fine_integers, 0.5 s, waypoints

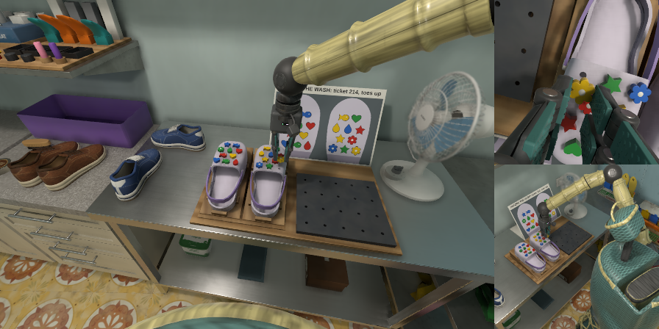R 655 140 187, 0 0 -100, -23 97 0, 21. Base. Camera 127 32 614, 68 29 -67, 39 -92 0
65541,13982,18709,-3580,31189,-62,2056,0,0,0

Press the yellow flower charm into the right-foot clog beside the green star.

65091,13858,16554,-3580,31177,-65,1492,-7,0,3
